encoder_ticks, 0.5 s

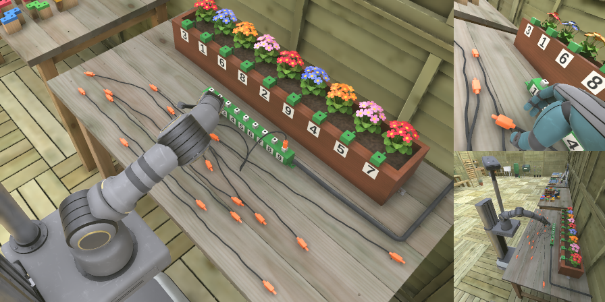R joints 18 58 45 90 -19 15 -8, 547 232 44, -17 26 -95, 84 54 0, 39, tips 13 13 104, 18 65 105, 3 65 105. Torso joints 565. Base. Camera -2 -494 1035, 41 45 -79, 74 -67 0
2253,2704,2561,3073,1828,2219,1959,39,13,13,104,18,65,105,3,65,105,565,0,0,2048

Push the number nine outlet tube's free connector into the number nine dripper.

2298,2900,2690,2938,1815,2387,1769,22,13,22,105,18,55,105,3,56,105,565,0,0,2048
